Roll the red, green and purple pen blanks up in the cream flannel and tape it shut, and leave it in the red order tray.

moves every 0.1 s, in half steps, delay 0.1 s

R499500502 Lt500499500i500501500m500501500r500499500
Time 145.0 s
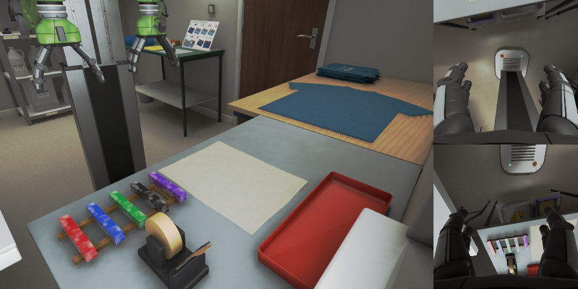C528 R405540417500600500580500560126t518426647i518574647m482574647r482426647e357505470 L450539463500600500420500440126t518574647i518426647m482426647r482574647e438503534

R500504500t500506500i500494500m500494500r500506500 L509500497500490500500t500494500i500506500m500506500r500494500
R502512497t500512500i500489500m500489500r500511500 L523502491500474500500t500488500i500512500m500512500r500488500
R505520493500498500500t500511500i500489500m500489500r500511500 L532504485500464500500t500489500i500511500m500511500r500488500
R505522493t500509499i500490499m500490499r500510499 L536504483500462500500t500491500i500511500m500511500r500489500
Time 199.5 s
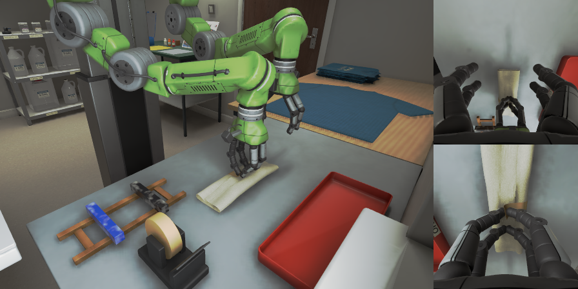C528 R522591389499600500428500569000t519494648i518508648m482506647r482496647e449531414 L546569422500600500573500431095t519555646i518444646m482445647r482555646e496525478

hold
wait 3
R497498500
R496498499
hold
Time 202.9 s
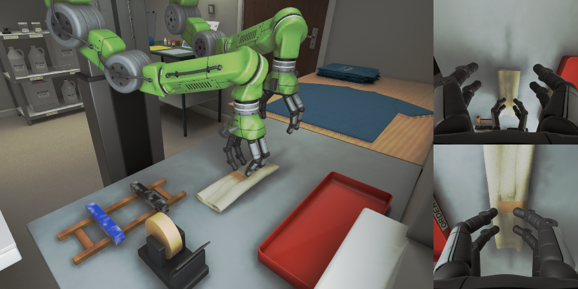C528 R521588391505600496428507569026t519479647i518521647m482521646r482480647e443533417 L546569422500600500573500431095t519555646i518444646m482445647r482555646e496525478

R492524506
R497518503
hold
hold
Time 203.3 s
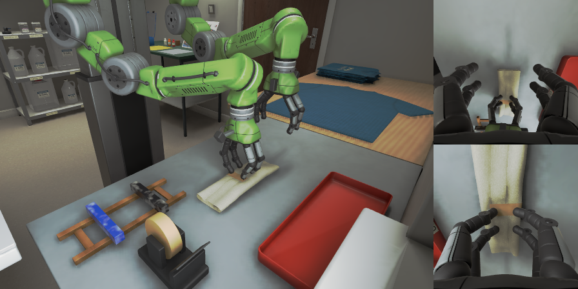C528 R519591392505600496428507569025t519479647i518520646m482520646r482480647e442534417 L546569422500600500573500431095t519555646i518444646m482445647r482555646e496525478

hold
R499504499
Rm500500501
hold
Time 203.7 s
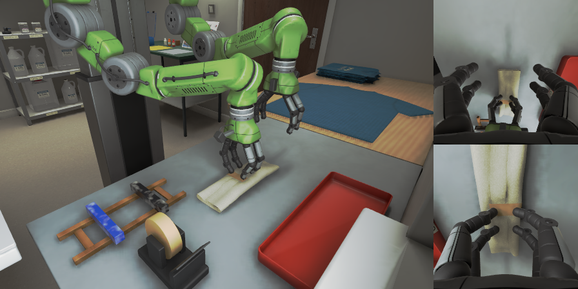C528 R519591392505600496428506569025t519479647i518520646m482520646r482480647e443534417 L546569422500600500573500431095t519555646i518444646m482445647r482555646e496525477

R497492500503500503500i500501501
R499470499507500507500
R490448487509500508500
R468436472i500499500
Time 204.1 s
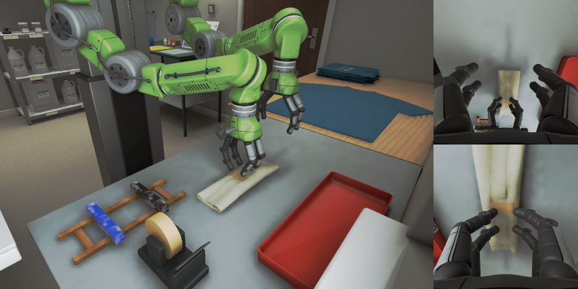C528 R518584390500600500428500569026t519479647i518521647m482520647r482480647e445531416 L546570422500600500573500431095t519555646i518444646m482445647r482555646e496525477

R450436457
R438446446
R433454440 L487502490
R430458438 L474512472
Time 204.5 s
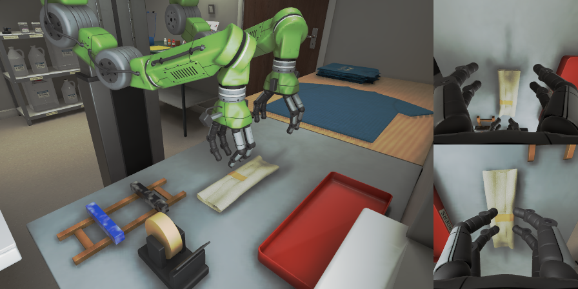C528 R505573379501600501428500569025t519479647i518520647m482520647r482480647e439529413 L545570420500600500573500431095t519555646i518444646m482445647r482555646e496525477

R431456436 L461520454
R431458439 L450526443
R438462446 L444530437
R450470457 L442530436
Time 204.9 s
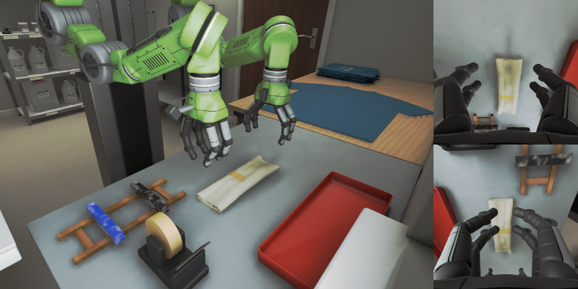C528 R493566368501600501428500569025t519479647i518520647m482520647r482480647e432525410 L536575409500600501573500431095t519555646i518444646m482445647r482555646e494527472

R466478472 L442528436
R484490488 L444528437
L448528441499502499500
L454524450
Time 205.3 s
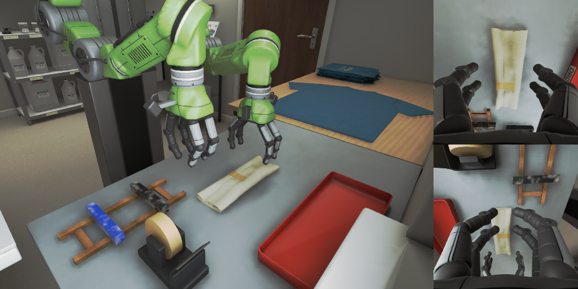C528 R489563363500600501428500569025t519479647i518520647m482520647r482480647e431523409 L523582394501600501572500431095t519555646i518444646m482445647r482555646e492529465

L467516465
L484506485
L496500499499500501500
hold
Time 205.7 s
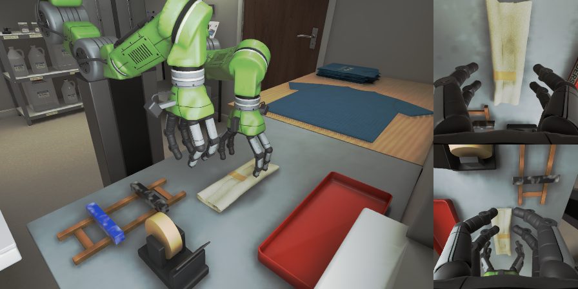C528 R489563363500600501428500569025t519479647i518520647m482520647r482480647e431523409 L520584391500600501572500431095t519555646i518444646m482445647r482555646e491529462

hold
hold
R499498501
hold
L499502501
